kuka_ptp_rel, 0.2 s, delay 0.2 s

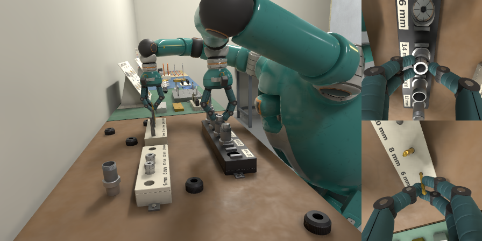R joints 119 74 -81 96 -76 91 -114, 534 -244 956, 0 0 -100, 95 -30 0, 0, tips 0 -5 144, 12 8 146, -12 1 145. L joints 135 50 -80 127 -67 81 103, 320 23 967, 0 0 -100, 100 -1 0, 20, tips 0 19 146, 12 -18 147, -12 -17 146. Torso joints 394. Base. Camera 487 778 1175, -6 -96 -27, -99 8 -7

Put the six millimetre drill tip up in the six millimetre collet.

R: PTP_REL {A1 0.99, A2 -0.05, A3 0.69, A4 -0.78, A5 0.62, A6 1.58, A7 -0.21}
L: PTP_REL {A1 0.39, A2 0.15, A3 0.43, A4 -0.28, A5 0.68, A6 0.43, A7 -0.21}
L: GRIP(32.4)
L: SET_thumb({thumb_x 0.0, thumb_y 1.9, thumb_z -0.1})
L: SET_index({index_x 0.0, index_y -1.4, index_z 0.0})
L: SET_middle({middle_x 0.0, middle_y -1.9, middle_z 0.0})
